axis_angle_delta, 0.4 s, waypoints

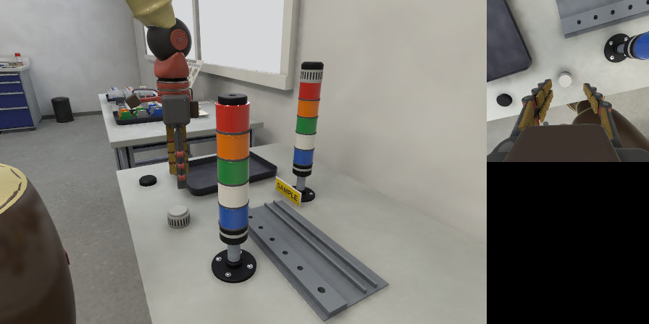R 443 -78 139, -1 0 -100, -56 -83 1, 70. Camera 93 -549 405, 71 58 -39, 64 -77 1

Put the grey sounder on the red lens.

position: -0.6 1.4 -9.0; rotation: 0.97 -0.21 0.15 0.4
